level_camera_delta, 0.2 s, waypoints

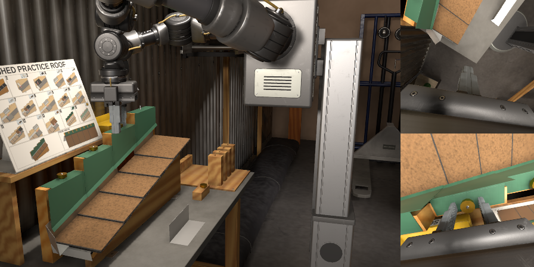R -303 325 1491, 0 100 0, -35 0 -94, 46. L -219 237 1036, 0 100 0, 100 0 -2, 0. Base. Camera 652, 0 24 97, 100 1 0

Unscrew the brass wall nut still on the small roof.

R499501501500476501460 L500500501 B500500500
